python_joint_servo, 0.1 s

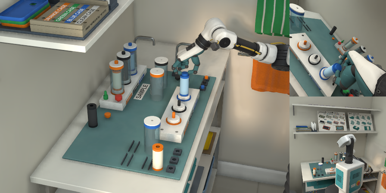R joints 19 53 109 49 -79 14, 502 -438 966, 4 -1 -100, 100 1 4, 9, tips 17 33 103, 18 69 106, 6 45 63, -10 43 56, -22 41 51. Torso joints 320. Base. Camera 745 1261 1889, -4 -86 -51, -100 5 -1
arm.servo_j([0.329, 0.929, 1.897, 0.849, -1.371, 0.248])
arm.gripper.move(0.009)
arm.move_thumb(0.017, 0.033, 0.103)
arm.move_index(0.018, 0.069, 0.106)
arm.move_middle(0.006, 0.045, 0.063)
arm.move_ring(-0.010, 0.043, 0.056)
arm.move_little(-0.022, 0.041, 0.051)
torso.move(0.320)
base.move(0.000, 0.000, 0.000)

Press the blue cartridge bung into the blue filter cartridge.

arm.servo_j([0.310, 0.899, 1.870, 0.833, -1.363, 0.226])
arm.gripper.move(0.000)
arm.move_thumb(0.022, 0.061, 0.087)
arm.move_index(0.025, 0.035, 0.085)
arm.move_middle(0.006, 0.046, 0.062)
arm.move_ring(-0.010, 0.044, 0.056)
torso.move(0.319)
